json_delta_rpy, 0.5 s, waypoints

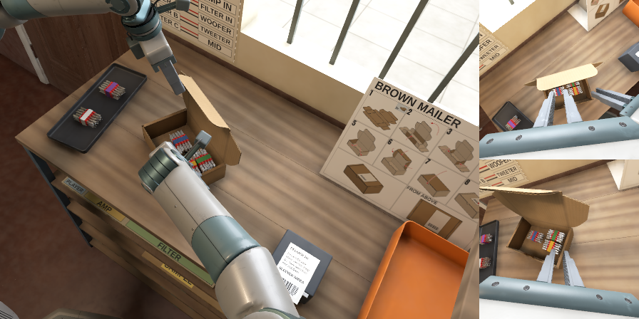R 588 127 113, 43 34 -84, 14 -94 -31, 20. L 640 271 255, 29 -9 -95, -22 -97 3, 22. Base. Camera 334 -271 888, 40 39 -83, 79 -60 10

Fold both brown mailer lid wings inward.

{"right": {"position": {"x": 27.3, "y": -31.4, "z": 24.3}, "rotation": {"roll": -2.2, "pitch": 7.8, "yaw": 17.7}, "grip": 0.36}, "left": {"position": {"x": 17.3, "y": 111.8, "z": -55.1}, "rotation": {"roll": -7.9, "pitch": 2.4, "yaw": -36.1}, "grip": 0.35}, "base": {"forward": -0.1, "left": 0.0, "turn_left": 0.0}}
